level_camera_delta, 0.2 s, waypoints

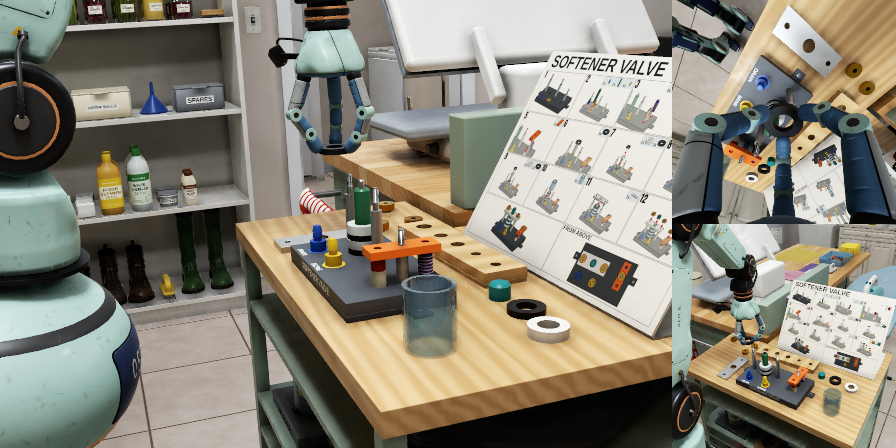R -12 171 1054, 0 100 0, 91 0 41, 36, tips 0 -25 146, 22 13 146, -24 13 146. Base. Camera 340, -1 26 96, 100 5 0

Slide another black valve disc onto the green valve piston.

R522501470499501500486t500509497i487493495m514492494 B499500500
